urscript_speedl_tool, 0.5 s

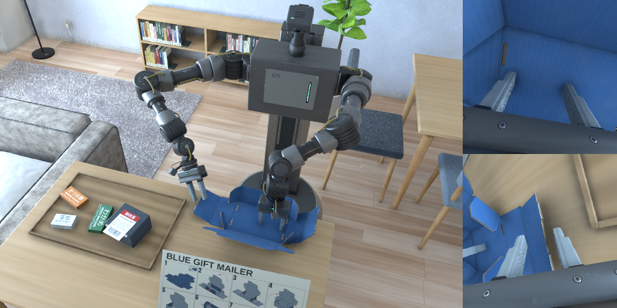R -110 1180 994, 30 74 -60, -80 54 27, 40. L 168 1211 889, -3 99 -10, -95 0 32, 69. Base. Camera 1227, 1 69 73, 100 -1 0

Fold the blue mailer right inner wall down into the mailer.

speedl(in_tool([-0.017, -0.030, 0.023, 0.34, 0.00, 0.19]), a=5) # right
rq_move(233) # right
speedl(in_tool([0.000, 0.000, 0.000, 0.00, 0.00, 0.00]), a=5) # left
rq_move(94) # left
set_base([0.000, 0.000, -0.002])
